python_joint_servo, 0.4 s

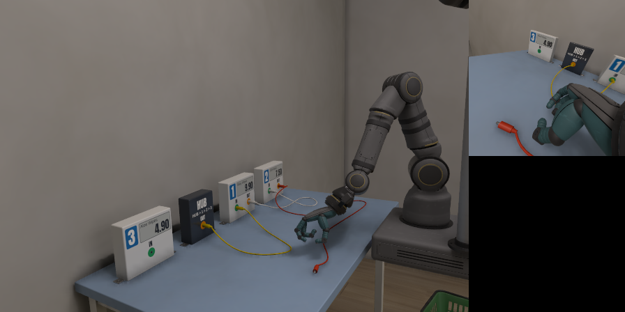R joints -15 12 40 142 39 -23 10, 301 328 49, -7 50 -86, 99 14 0, 13, tips 14 21 90, 14 58 91, 5 36 63. Torso joints 538. Base. Camera -94 1246 489, 56 -81 -18, -83 -56 -5
arm.servo_j([-0.255, 0.215, 0.695, 2.472, 0.675, -0.398, 0.175])
arm.gripper.move(0.013)
arm.move_thumb(0.014, 0.021, 0.090)
arm.move_index(0.014, 0.058, 0.091)
arm.move_middle(0.005, 0.036, 0.063)
torso.move(0.538)
base.move(0.000, 0.000, 0.000)

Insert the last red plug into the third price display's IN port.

arm.servo_j([-0.403, 0.232, 0.662, 2.439, 0.887, -0.395, -0.057])
arm.move_thumb(0.014, 0.020, 0.090)
arm.move_index(0.015, 0.058, 0.091)
arm.move_middle(0.005, 0.036, 0.062)
